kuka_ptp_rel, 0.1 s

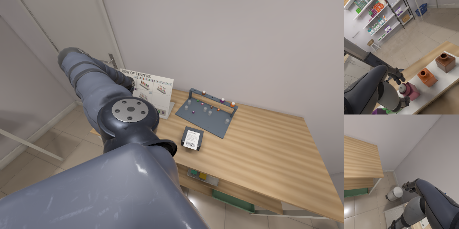R joints -53 82 100 121 95 -99 23, 352 -437 525, 0 0 -100, 100 0 0, 96, tips 15 -12 123, 21 106 124, 4 106 125, -13 107 122, -28 104 102. L joints 74 108 -127 77 -66 79 1, 40 641 113, 0 0 -100, 70 71 0, 37, tips 15 -21 124, 24 -73 125, 6 -73 125, -10 -40 63, -22 -39 57. Torso joints 859. Base. Head 63 51. Camera 85 68 725, 29 56 -77, 89 -46 0

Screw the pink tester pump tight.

R: PTP_REL {A1 0.04, A2 0.01, A3 0.06, A4 -0.06, A5 0.04, A6 -0.08, A7 -0.03}
L: PTP_REL {A1 2.13, A2 0.91, A3 -2.47, A4 -3.08, A5 6.73, A6 0.14, A7 5.16}
L: SET_ring({ring_x 0.0, ring_y 0.0, ring_z 1.3})
